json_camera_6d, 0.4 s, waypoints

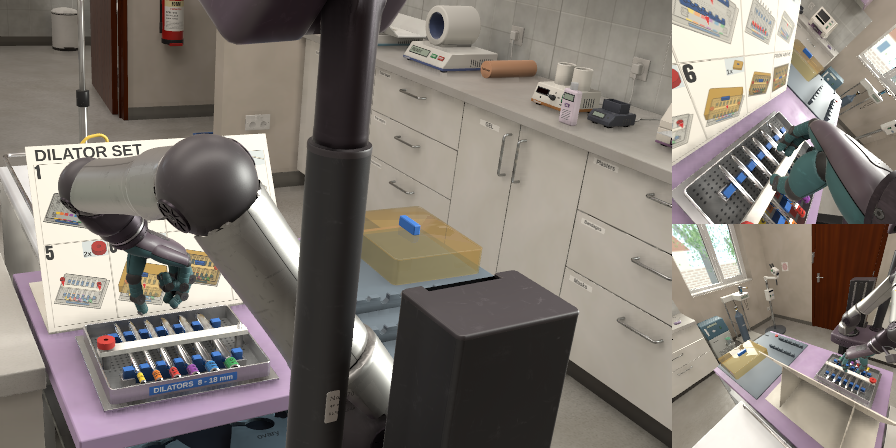R -270 117 1256, -9 93 36, 74 -18 65, 34, tips 14 22 125, 24 71 125, 6 71 125, -10 41 66, -22 39 60. Base. Camera 679, 8 -93 -36
{"arm": {"position": [-0.270, 0.117, 1.256], "rotation": [-0.665, -0.323, 0.673, 0.742, -0.183, 0.645], "gripper": 0.034, "thumb": [0.014, 0.022, 0.125], "index": [0.024, 0.071, 0.125], "middle": [0.006, 0.071, 0.125], "ring": [-0.010, 0.041, 0.066], "little": [-0.022, 0.039, 0.060]}, "base": [0.000, 0.000, 0.000]}

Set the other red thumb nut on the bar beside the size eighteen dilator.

{"arm": {"position": [-0.146, 0.091, 1.352], "rotation": [-0.930, -0.205, 0.304, 0.357, -0.315, 0.879], "gripper": 0.034, "thumb": [0.014, 0.022, 0.124], "index": [0.024, 0.071, 0.125], "middle": [0.006, 0.071, 0.125], "ring": [-0.010, 0.041, 0.066], "little": [-0.021, 0.039, 0.059]}, "base": [0.000, 0.000, 0.000]}
